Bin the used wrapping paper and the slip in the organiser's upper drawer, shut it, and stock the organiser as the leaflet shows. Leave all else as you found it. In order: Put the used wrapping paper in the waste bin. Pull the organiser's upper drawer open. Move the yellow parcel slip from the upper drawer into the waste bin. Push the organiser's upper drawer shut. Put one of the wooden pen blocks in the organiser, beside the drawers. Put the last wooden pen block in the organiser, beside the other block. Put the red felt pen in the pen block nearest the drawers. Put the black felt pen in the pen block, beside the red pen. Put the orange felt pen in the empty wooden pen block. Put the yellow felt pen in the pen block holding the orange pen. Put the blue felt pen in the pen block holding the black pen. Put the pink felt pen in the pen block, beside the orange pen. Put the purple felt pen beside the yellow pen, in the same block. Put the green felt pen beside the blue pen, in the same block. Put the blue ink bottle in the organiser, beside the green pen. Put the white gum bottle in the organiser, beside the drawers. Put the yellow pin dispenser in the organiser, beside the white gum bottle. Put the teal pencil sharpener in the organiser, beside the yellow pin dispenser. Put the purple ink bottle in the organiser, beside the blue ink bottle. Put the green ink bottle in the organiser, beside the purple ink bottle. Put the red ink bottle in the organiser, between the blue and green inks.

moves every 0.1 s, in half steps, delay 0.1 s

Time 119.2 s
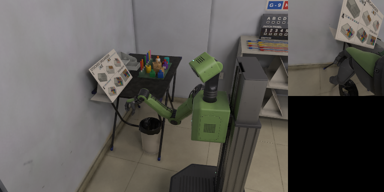C532 R460742584482598497438491578045t515517624i524576625m506577626r490540566e540745564

R501466498e503468500
R500458500e500460500
R500452500e497456500
R500446500e494454501
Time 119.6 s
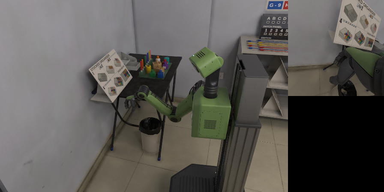C532 R460736584482598497438491578045t515517624i524576625m506577626r490540566e540738564

R500448500e496454502
R500456500e500456500
R500456500e500456500
R500454500e500456500
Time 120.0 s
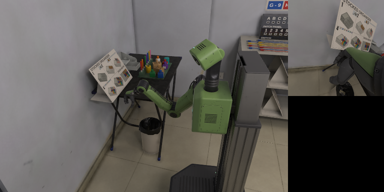C532 R460725584482598498438491578045t515517624i524576625m506577626r490540566e539728565

R500454500e500456500
R501458498e503458500
R501458498e501458498
R500458500e500458500
